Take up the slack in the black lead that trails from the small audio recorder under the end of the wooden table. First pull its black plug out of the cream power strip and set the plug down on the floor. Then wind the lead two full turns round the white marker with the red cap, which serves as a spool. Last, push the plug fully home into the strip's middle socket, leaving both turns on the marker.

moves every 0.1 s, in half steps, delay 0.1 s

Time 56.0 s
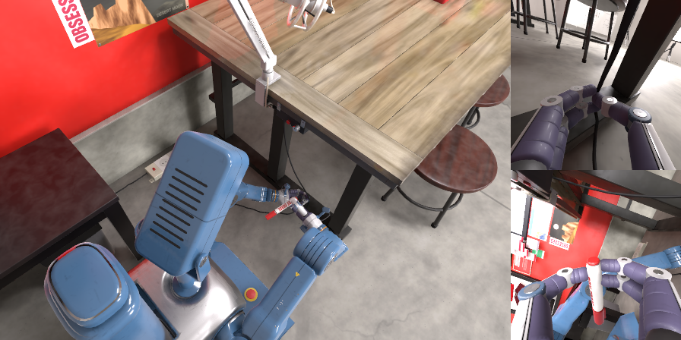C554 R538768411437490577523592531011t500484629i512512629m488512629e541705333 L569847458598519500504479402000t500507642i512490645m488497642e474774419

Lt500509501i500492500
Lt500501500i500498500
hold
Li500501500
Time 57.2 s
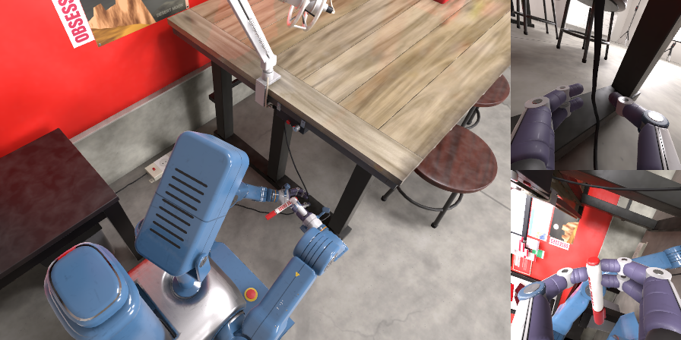C554 R538768411437490577523592531011t500484629i512512629m488512629e541705333 L570847458598519500504479402035t500527645i512475647m488474646e474774419

L498508496t500495500i500505500m500504500
L496504495t500495500i500505500m500504500
Lt500495500i500505500m500504500
Lt500495500i500505500m500504500
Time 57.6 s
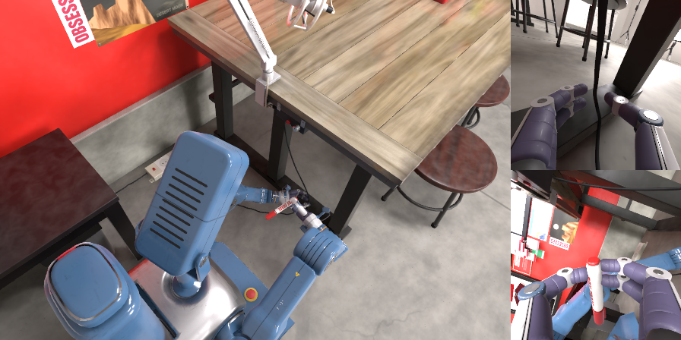C554 R538768411437490577523592531011t500484629i512512629m488512629e541705333 L570850458598519500504479402023t500520645i512481647m488479646e473779418

Lt500495500i500505500m500504500
Rt500520486i500484491 Lt500495500i500505500m500504500
Lt500495500i500505500m500504500
Lt500495500i500505500m500504500
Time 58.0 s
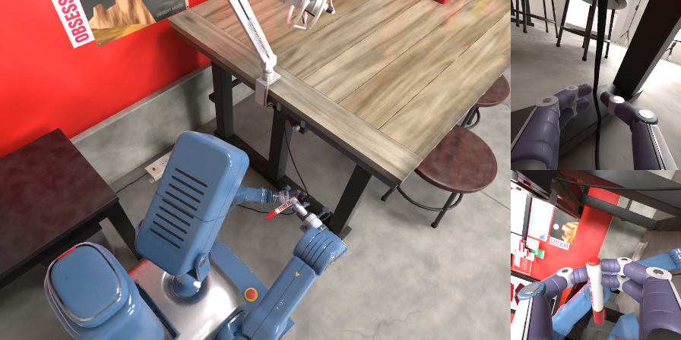C554 R538768411437490577523592531011t500484629i512512629m488513629e541705333 L570850457598519500504479402012t500514645i512486647m488484646e473779418

Lt500495500i500505500m500504500
Lt500495500i500505500m500504500
Lt500495500i500506500m500504501
Lt500494499i500507499m500504500
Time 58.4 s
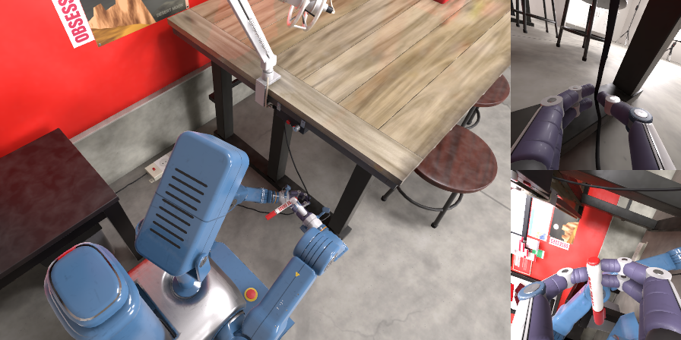C554 R538768411437490577523592531011t500484629i512512629m488513630e541705333 L570850457598519500504479402004t500510646i512490647m488488646e473779418

Lt500493499i500508499m500505500
Lt500497499i500504499m500506500
Li500504498
Lm500505500
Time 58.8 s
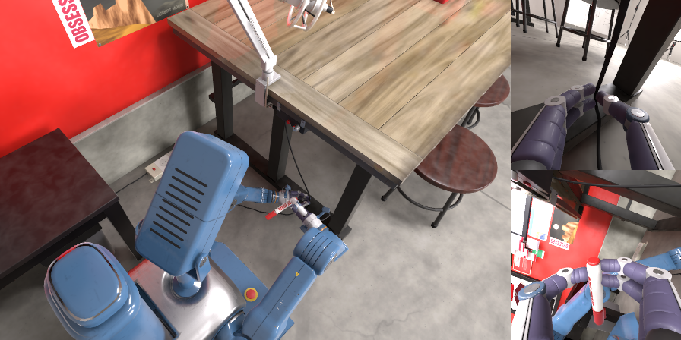C554 R538768411437490577523592531011t500484629i512512629m488513630e541705333 L570850457598519500504479402000t500509647i512491649m488493647e473779418

Lt500494497i500507497m500503499
Lt500478489i500519492m500514493
Lt500465477i500529484m500524485
Lt500459468i500535477m500530479
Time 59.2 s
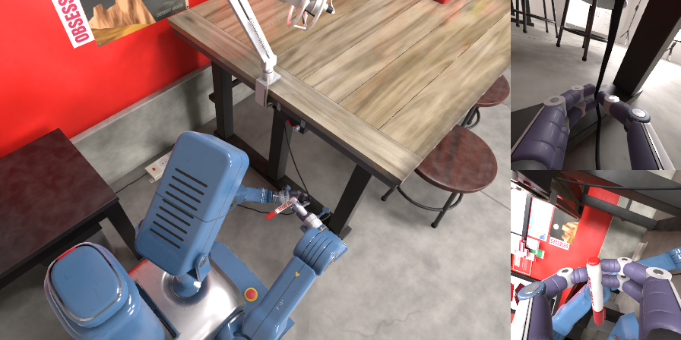C554 R538768411437490577523592531011t500484629i512512629m488513630e541705333 L570850457598519500504479402000t500509647i512492648m488495647e473779418

Lm500530480
hold
Lt500460469i500535478
hold
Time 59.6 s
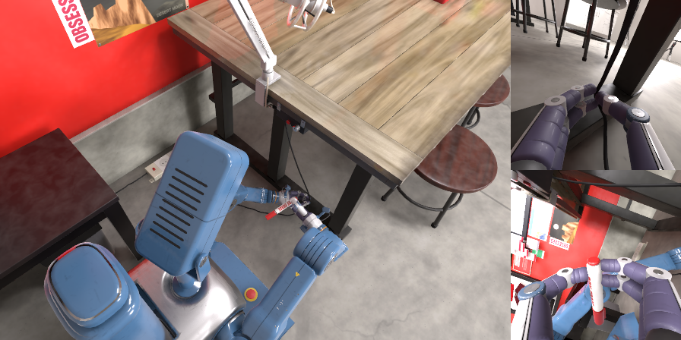C554 R538768411437490577523592531011t500484629i512512629m488513630e541705333 L570850457598519500504479402000t500508646i512493648m488497646e473779418

hold
R498500506 L489492489
R498504516499502502500 L477488477
R500508526500504503500 L466482466
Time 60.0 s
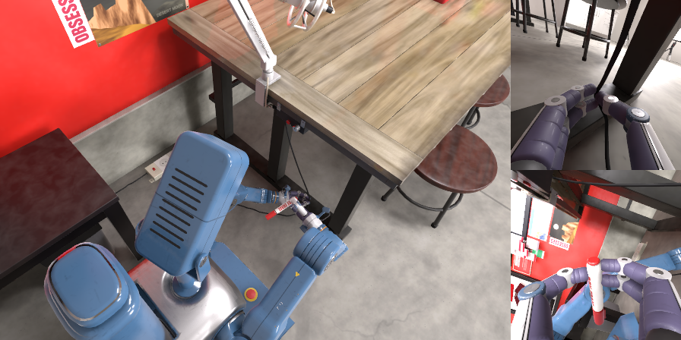C554 R538768411437490577523592531011t500484629i512512629m488513630e541706334 L570850457598519500504479402000t500508646i512493648m488497646e474777418

R501510534500506503500 L456478456497500500500m500528481
R501512541500506503500 L446478446492502501500
R500514546502506501500 L441480439483504502500
R500516548500506503500 L439486435473508502500
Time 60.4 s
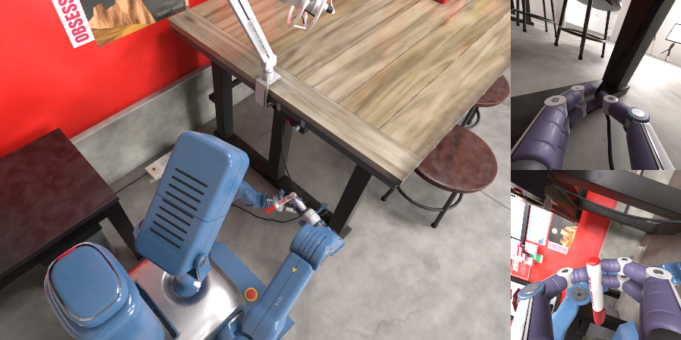C554 R539770419440488579522593530011t500484629i512512629m488513630e539710339 L561846448598519500504476403000t500508646i512493648m488497646e476762420

R500514548500506503500 L439490435467508500500
R502514547500508503500 L441492436464508500500
R502516547500508503500 L442492437463510502500
R500514546500508503500 L445492440465510503500
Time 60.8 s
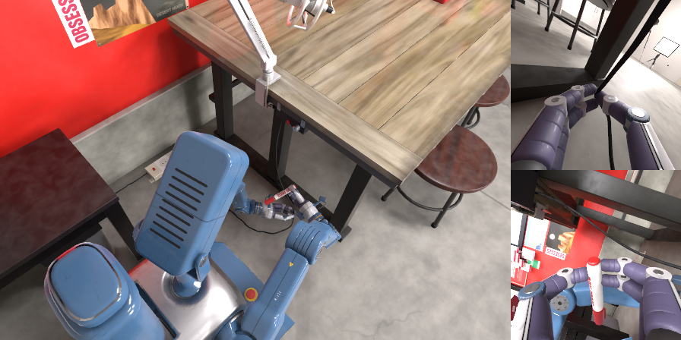C554 R539774429443487581521593530011t500484629i512512629m488513630e537716345 L548844434598519491501456410000t500507646i512493648m488497646e475754422

R501512544 L447494444466508501500
R502510537502506501500 L454494452472506501500
R501510531502506501500 L462496458477506500500
R499506524 L473496469483504499500
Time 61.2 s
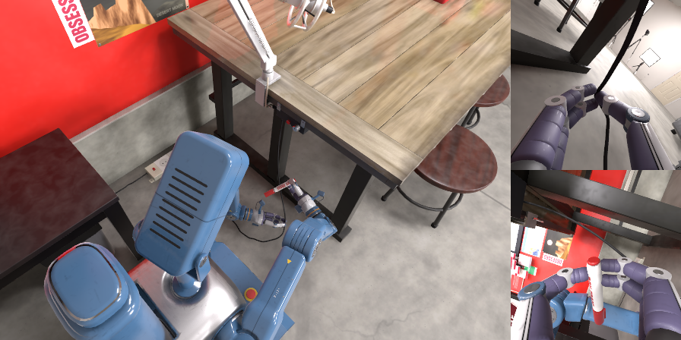C554 R540777439447486583521593530011t500484629i512512629m488513630e536723349 L537843422597517482497436423000t500507646i512493648m488497646e472752424

R499504517499504502500 L480498480487504500500
L489498489
R499498502
hold
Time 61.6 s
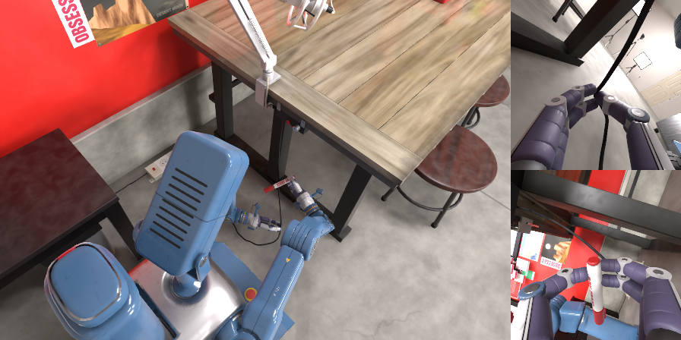C554 R540779443449485585521593529011t500484629i512512629m488513630e535725350 L533843417596515479496429430000t500507646i512493648m488497646e472752425

hold
L499506494
L500516490
L502512491
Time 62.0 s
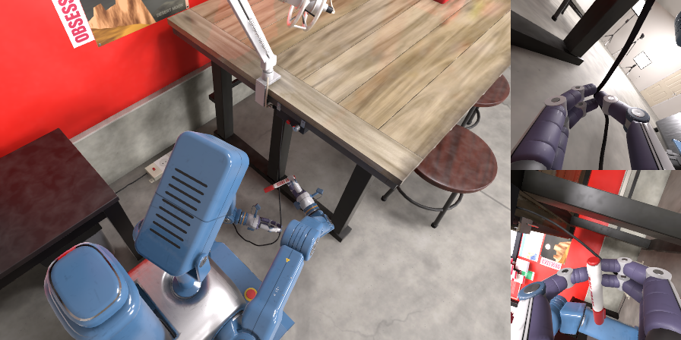C554 R540778443449485585521593529011t500484629i512512629m488513630e535725350 L533844416596515478495429430000t500507646i512493648m488497646e472754425

hold
L498498499
hold
hold
hold
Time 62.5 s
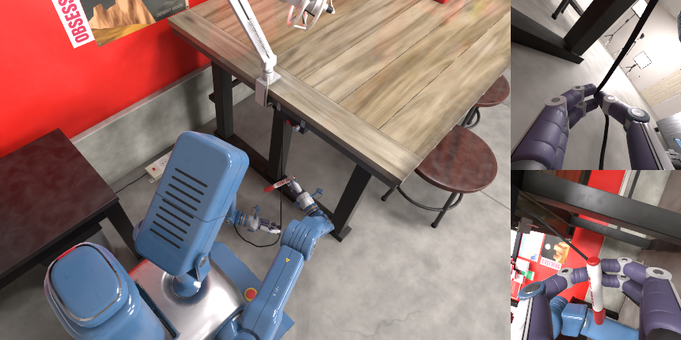C554 R540778443449485585521593529011t500484629i512512629m488513630e535725350 L533845416596515478495429430000t500507646i512493648m488497646e472755424

R500500503503500500500 L512492491
R501500508504502498500 L526484480
R503502512504504498500 L536474470498500499500
R502502517506504499500 L543462465
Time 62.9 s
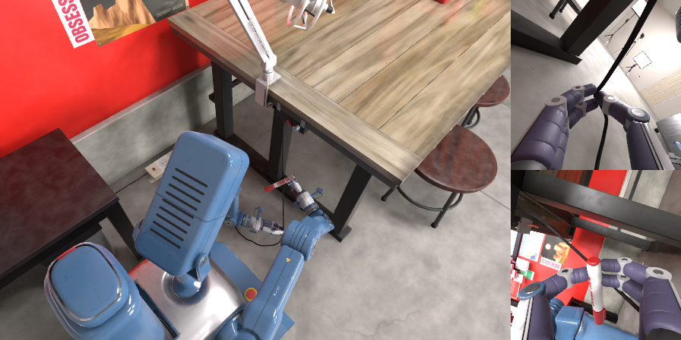C554 R540779445450484585522593530011t500484629i512512629m488513630e535727351 L537843413596515478496429430000t500507646i512493648m488497646e475753422

R503504522507504498500 L545450461500502500500
R503506525507506498500 L542442459499504502500
R504506528508506496500 L531434460497506500500
R502506527508506496500 L518428463497506500500
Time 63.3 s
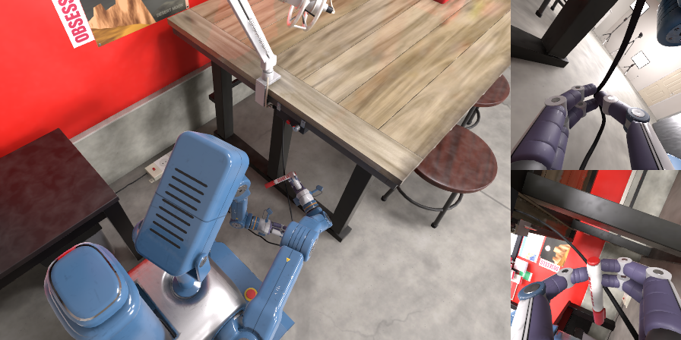C554 R541780450452481586524591534011t500484629i512512629m488513630e535732352 L546833405596515476495428431000t500508646i512493648m488497645e483744413

R501504521506506495500 L506430469498506503500
R502502517505506494500 L497434478498508503500
R503502512504504495500 L491446485498508503500
R501500508502502497500 L492460491498506503500
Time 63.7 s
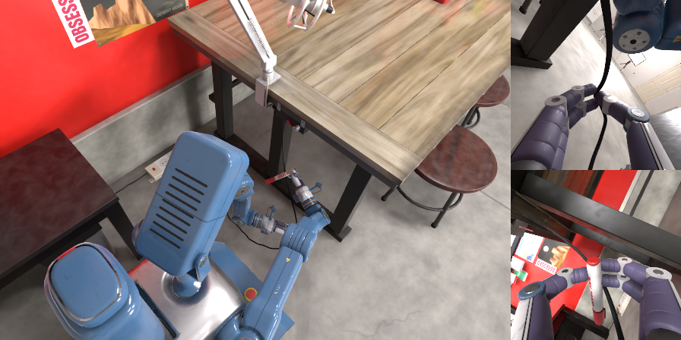C554 R542782455454478586529588537011t500484629i512512629m488513630e535737354 L547818400594517471493427432000t500508646i512493648m488497645e485729404

L494476495
L497490498
R497498498
hold
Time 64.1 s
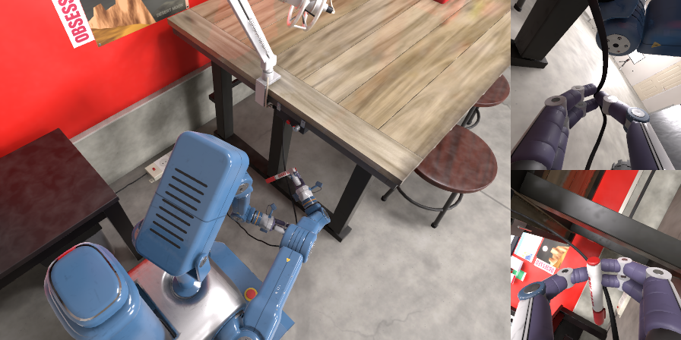C554 R543782456455478586530587538011t500484629i512512629m488513630e536739354 L546815399593518469493426433000t500508646i512493648m488497645e484724402

hold
R498498503502502497500 L494480495499504502500
R498500509504502495500 L486462495498506503500
R499500512504502495500 L474446495499510504500
R499502514505502494500 L461438498497512508500
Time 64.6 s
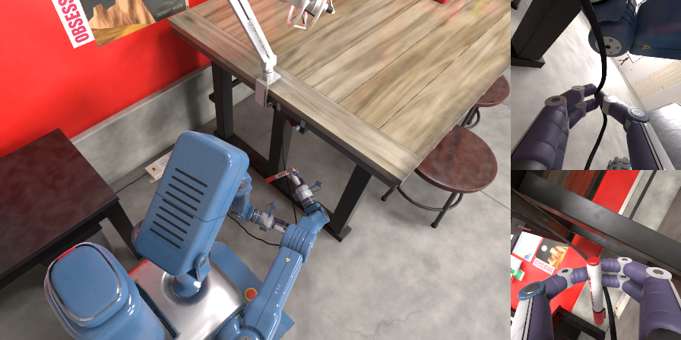C554 R542782457455478587532586539011t500484629i512512629m488513630e536740354 L545811398593519467492425434000t500508646i512493648m488497645e483720402

R498502516503502492500 L454432504495514509500
R497502518502502491500 L451430510495516509500
R495500516502502491500 L450426519497516510500
R495500514501502493500 L450426525497516510500
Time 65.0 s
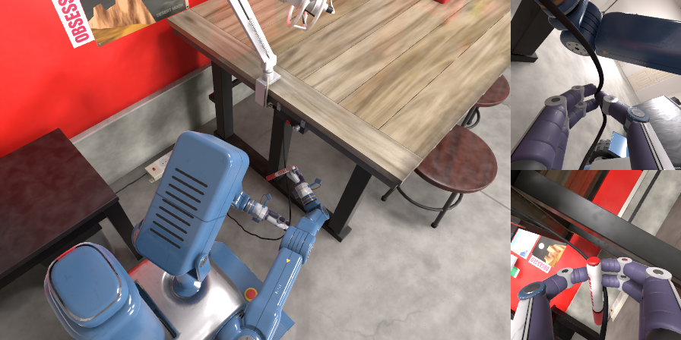C554 R543783461455478587537584540011t500484629i512512629m488513630e536745355 L535797399588523458490423437000t500508646i512493648m488497645e469705406

R494500511501500493500 L457430530497516510500
R494498508499498492500 L464440530498514509500
R495498504 L472452526499510507500
R494498501498500496500 L480462520498508506500
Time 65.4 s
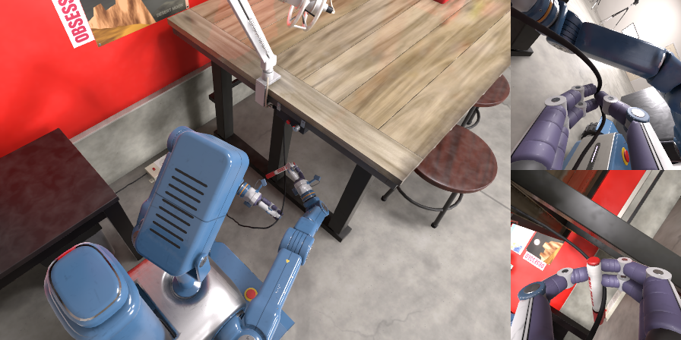C554 R542784464453480586542581541011t500484629i512512629m488513630e535748355 L526784404581528448489421440000t500508646i512493648m488497645e447694413

R496498499 L490480510499504504500
L495492504
hold
hold
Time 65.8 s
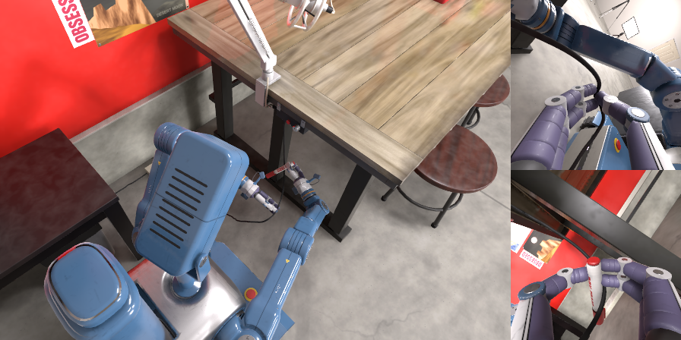C554 R542784465453482586543581540011t500484629i512512629m488513630e535748355 L523779407578530445489420441000t500508646i512493648m488497645e439692414

hold
R495498496500498500500 L491484508499504502500
R494498498500498497500 L482468519499506504500
R493496499498498496500 L476452532499508507500
